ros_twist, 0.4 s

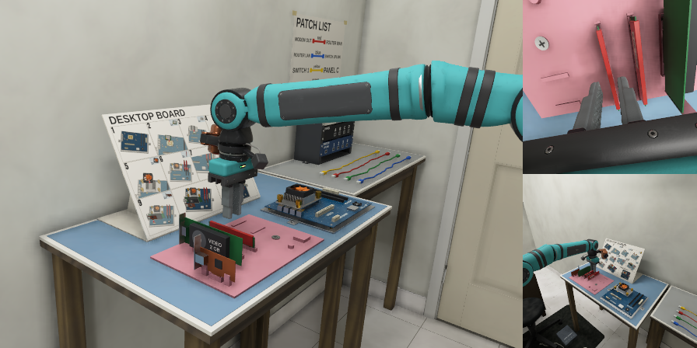R 881 146 882, 0 0 -100, 2 100 0, 20. Base. Camera 331 849 1225, 54 -79 -28, -82 -57 6

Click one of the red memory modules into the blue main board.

twist: {linear: {x: 0.000, y: 0.001, z: -0.071}, angular: {x: 0.00, y: 0.00, z: 0.00}}
gripper: {position: 0.021}
cmd_vel: {linear: {x: 0.000, y: 0.000}, angular: {z: 0.000}}
